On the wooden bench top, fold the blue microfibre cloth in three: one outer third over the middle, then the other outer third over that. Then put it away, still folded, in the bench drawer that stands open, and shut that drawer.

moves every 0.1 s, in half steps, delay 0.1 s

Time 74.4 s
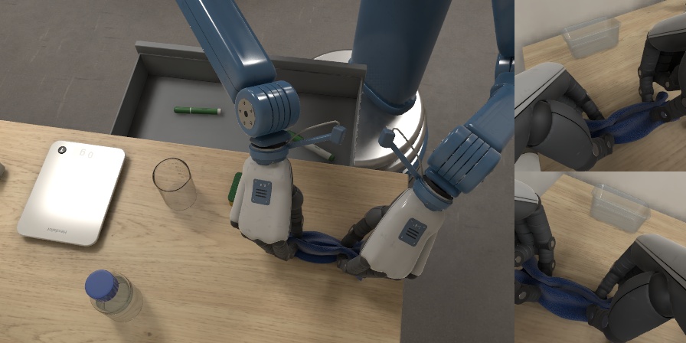C562 R505724328525597493467502406000t523553673i523580674m509563592r486560582l469559574e454650464 L529725324459590516534499594000t523448674i523418675m510437592r486440582l469442575e632717419

Rt498485504i498514504m499499512r500497510l501497509 Lt499513502i499490502m500503509r500501505l500502505
Rt498484503i498514503 Lt498513502i498490502l500501503
Rt498484503i499511502m500499505r500500505l501498504 Lt498511502i498492502m500501505r500500503l500500502
Rt498487502i499508501m500500502l500500502 Lt498508501r500500503l501500502
Rt498490502i499506501 Li499496501m499499502l501500502
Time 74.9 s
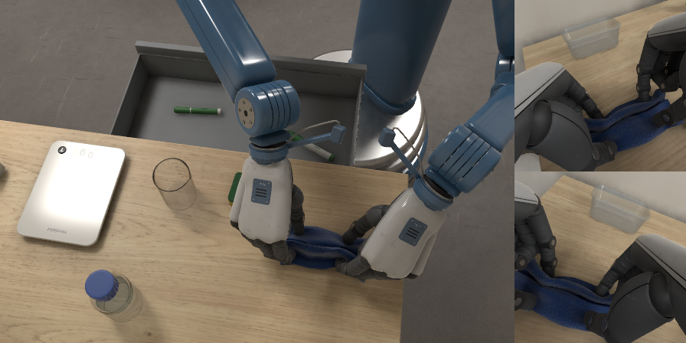C562 R505724328525597493467502406015t522541676i522594678m509562604r486557593l470555583e454649464 L529725324459590516534499594015t522460676i521407678m509440602r486441589l469444581e632717419

Rt498490501i499506501 Lt499506501i500496500m500499502r500501502l500500502
Rt498490500i499505500 Li500495500m500499502r500501502l500500502
Rt498491500 Ll500501502
Rt498494500i499503500 Li499497500r500501502l501501501
Rt498494500i499504500 Lt498505499i499496499l501501501
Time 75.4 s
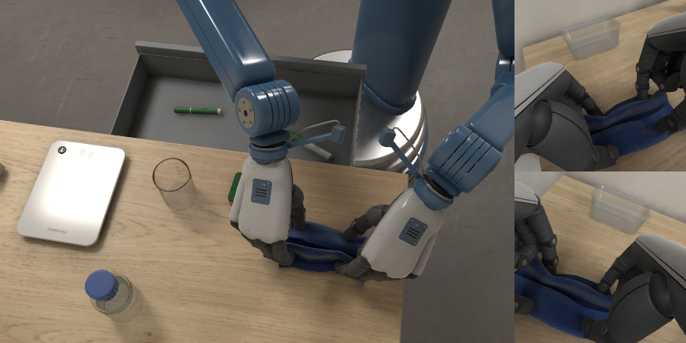C562 R505723328525597493467502406027t522532677i521599678m509562605r486557593l470556585e455649464 L529725324459590516534499594024t522466677i521401679m509439605r486442593l469444584e632717419

Rt499500500i500499500
Rt500507499i501493499m500500497r500500498l500500498
Rt501514498i502487498m500499495r500500496l501500496 Lt499502500i500498500
Rt501521496i502481495r500500496l501501496 Lt500491499i501508499m500500498r500500498l500499498
Rt500515497i501488497m500500495r500500496l501501496 Lt501480497i502518497m500500496r500500496l501500496
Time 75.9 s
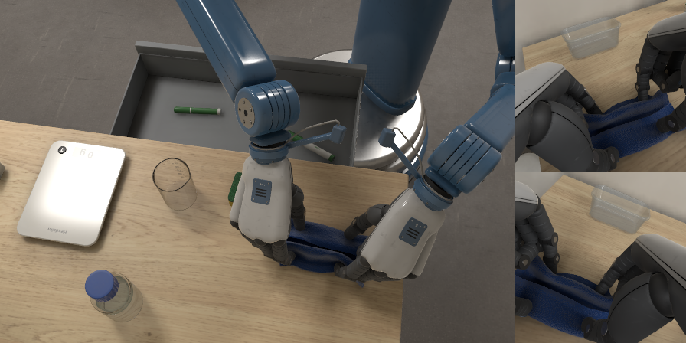C562 R505724328525597493467502406021t522536676i522594677m509562602r486557592l470556583e454649464 L529725324459590516534499594029t521469676i521398678m509439605r486443594l470445585e632717419

Rt499505499i500497499m500500495r500500496l501501496 Lt503470493i504528493m500500495r500500496l501499496
Rt499497502i499504502r500501496 Lt502478494i503521494m500500495r500500496l501499496
Rt499496502i499505502l500500498 Lt500490497i501509497m500500497
Rt499492502i499508502m500500503r500500502l501500502 Lt499503501i499498501m500500501r499500501l500500501
Rt498486502i498513502r500498504l501498504 Lt498516503i498486503m500500503r500500503l500501503
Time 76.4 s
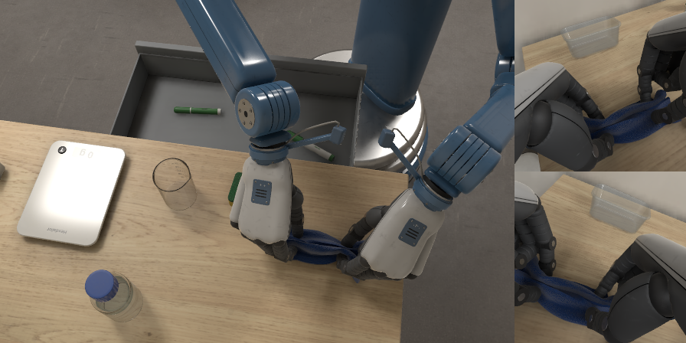C562 R505724328525597493467502406004t523548674i523586676m509561596r486558586l470557577e454650464 L529725324459590516534499594000t523448673i524417674m509438599r486443588l470443579e632717419

Rt498485502i499514502m500500503r500497505l501497504 Lt499520504i498482504m499498505l500502504
Rt498485502i499512501m500500503r500500503l500498504 Lt499520503i498483503m499500503r500500503l500500503
Rt498488502i499509501m500500503r500500503 Lt499515502m500500503r499500503l500500502
Rt498490502i499507501m500500503l500501502 Lt498510500i499494500
Rt498492501m500500503r499501502 Lt498507500m500500502r500500501
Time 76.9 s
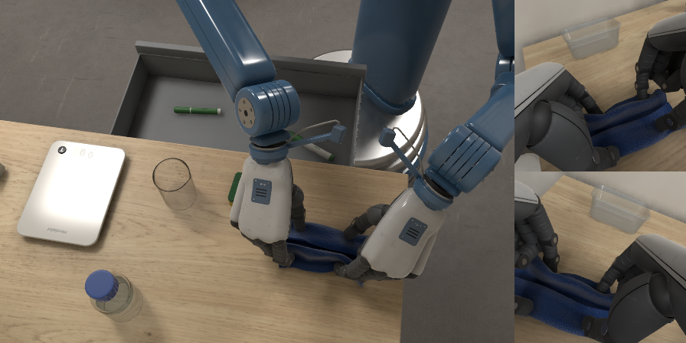C562 R505724328525597493467502406025t522534676i522601678m509561601r486556591l470554583e454649464 L529725324459590516534499594030t522469677i522398678m509438604r486443593l470444584e632717419

Rm500501503l500501501 Lt498504500
Ri499501500l500501501 Lt499501500
Lt500489499i501508499m500500498r500499498l501500499
Rt499502500i500497500 Lt501479497i502518497m500501495r500500496l501499496
Rt500508499i501492499m500500498r500501498l500500498 Lt501470493i503528493r500500496
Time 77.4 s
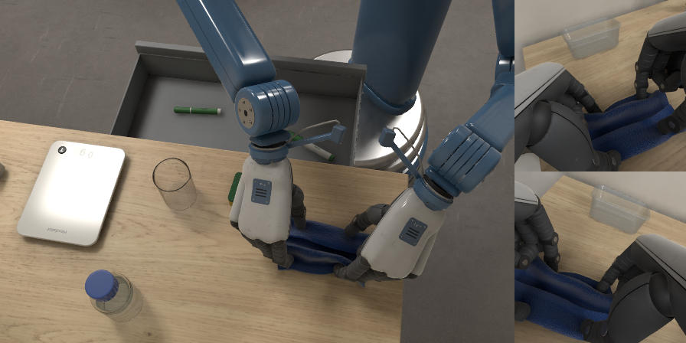C562 R505723328525597493467502406031t522530677i521603678m509562605r486557593l470555584e455649464 L529725324459590516534499594034t522473676i521396678m509438605r486443593l470445584e632717419

Rt501514498i502487498m500500495r500500496l501500496 Lt501477495i502521495m500500495r500500496l501499496
Rt500512498m500500497r500500497l501500497 Lt500490498i501509498m500500498l501500498
Rt499503499i500498499m499500500r500500499l501500500 Lt499505502i499494502m500500501r500500501l501501501
Rt498493501i499508501m499500503r500500503l500500503 Lt499517503i498483503m500500503r500500503l500501503
Rt498489502i498511502m500500503 Lt499522503i498479503m500500503r500499504l500501504
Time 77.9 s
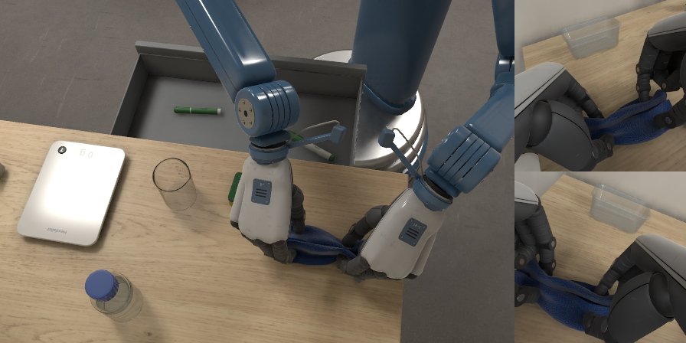C562 R505724328525597493467502406015t523540675i523592676m509562601r486557590l470556581e454650464 L529725324459590516534499594002t523450673i524416675m509439600r486443589l470444580e632717419

Rt498488502i499511502m500500503r500500503l500500502 Lt499520503m500500503r500500503
Rt498489501i499509501 Lt498515501i499491501m500500503r500500503l500500502
Rt498491501 Lt498510501i499496501m500499503
Rt498492501i499505500 Lt498507500i499497501
Rt498492501i499505500 Lt499507500i500496500
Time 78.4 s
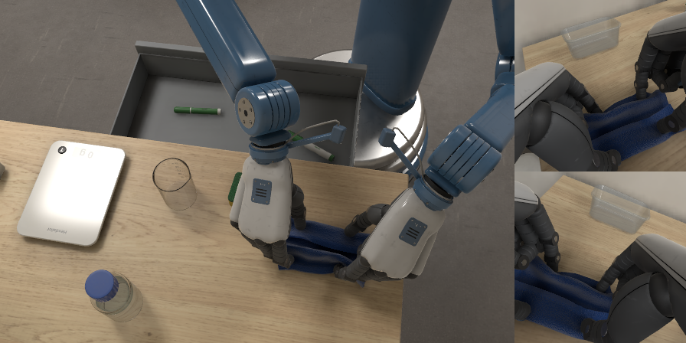C562 R505724328525597493467502406031t522530676i522604678m509562605r486557594l470556584e454649464 L529725324459590516534499594037t522475676i521394678m509439605r486443594l470445584e632717419

Rt498492500i499505500 Lt499506500i500496500
Rt498491500i499506500 Lt498506500i500495500
Ri499505500 Lt498505500i500495500
Rt498492500i499507500 Lt498506500i500493500
Li500494500
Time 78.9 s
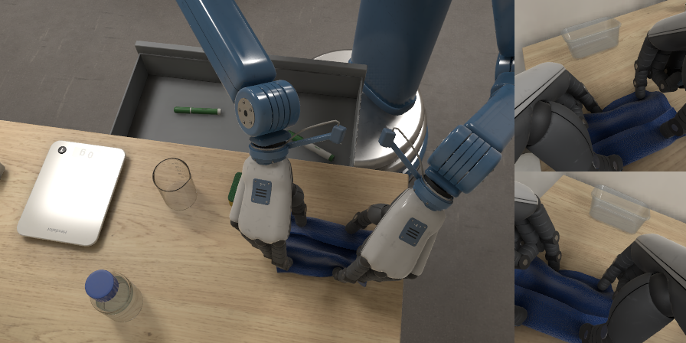C562 R505723328525597493467502406041t521523677i521609678m509562605r486557594l470556584e455649464 L529725324459590516534499594046t522481677i521389678m509438605r486443594l470445584e632717419

Rt498492500i500507500 Lt498506500i500494500
Lt499505500i500495500
Rt499493500i501506500 Lt499507500i500494500
Lt499506500
Rt499494500i500506500 Lt498508499i500494499
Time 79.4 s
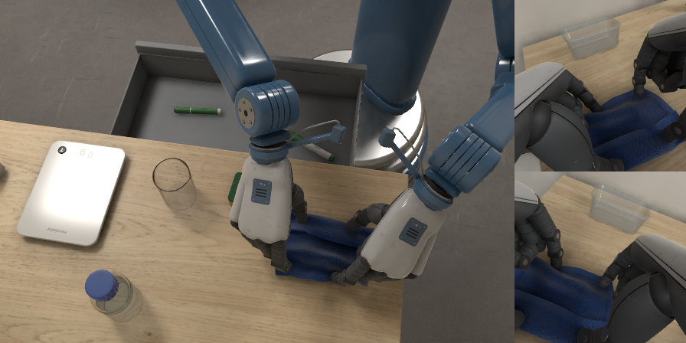C562 R505724328525597493467502406051t521517677i521616678m509562605r486557594l470556584e454649464 L529725324459590516534499594057t521487677i521380678m509438605r486443594l470445584e632717419

hold
Rt499494499i500506500 Lt498508499i500494499
Lt499506500i500496500
Rt499496500 Lt499504500
Rt499499501i499502501 Lt499501501i500500501
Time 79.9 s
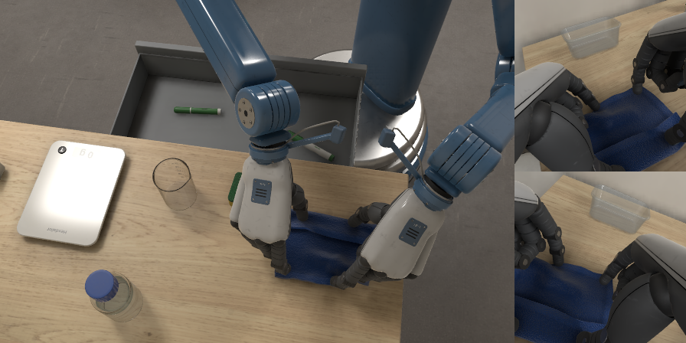C562 R505724328525597493467502406058t521512676i522620678m509562605r486557594l470556584e454649464 L529725324459590516534499594070t521496676i521372677m509438605r486443594l470445584e632717419

R501500504t500506501i500495501m500500499r500500499l501500499 L500498503t500495501i500506501r499500499
R501494504t500511500i500490500m500500496r500500496l501501496 L500492503t501486501i501515501m500500496r499500496l500499497
R500486503t501517499i501483499m500500495 L500482503t501476500i501524500m500501495r500500496l501500496
R500476503t501523497i501478497m500500495r500500496l501501496 L500472503t501468497i502530497r500500496l501499496
R501470502t502532494i503470494m500500495r500500496l501501497 L504470499t502464493i503534493m500500495r500500496l501499496
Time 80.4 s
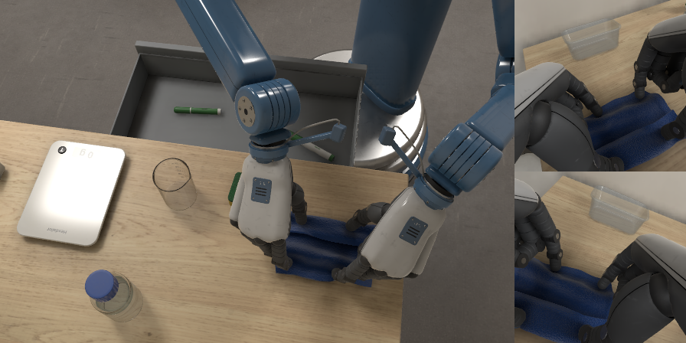C562 R505722328525597493467502406038t522525676i522607678m509562601r486557590l470556581e454649464 L529723324459590516534499594043t522479677i522391678m509438601r486443591l470444581e632717418

R504472502497500500500t502533492i503469492m500500496r500500496l501501497 L513474487t502466491i503532491m500500495r500500496
R504478499t499489503i498508503m500500507r500500505l500499505 L516478479497498500500t499513502i498491502m500499506r500500505l500501505
R502484499498500501500t498481505i497516505 L515484480t498520506i497484506
R502490499t498482505i497516505 L508490488t498518506
Rt499499501 L505494496t500501501i499496501
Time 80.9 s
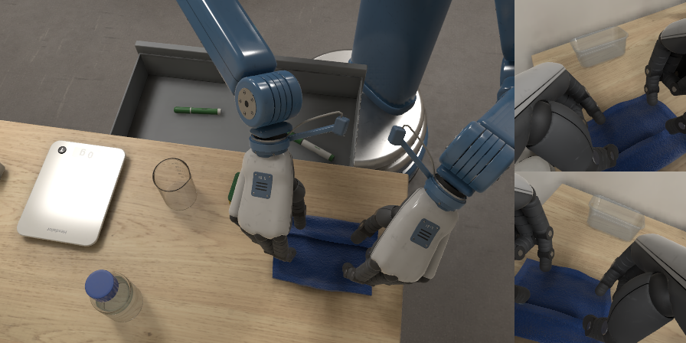C562 R505717327524597492467500406024t521534676i522597678m509562605r486557593l470556584e453646464 L532718319459590515533500594026t522468676i522403678m509438605r486443593l470444584e632715414

R501496504 Lt500495500i499501500
Rt500502500
hold
R501498504500498500500t500497500i500502500 L502498506t500504500i500496500
R502502506502494499500t500494500i500505500 L504502512503496500500t500505500i500495500
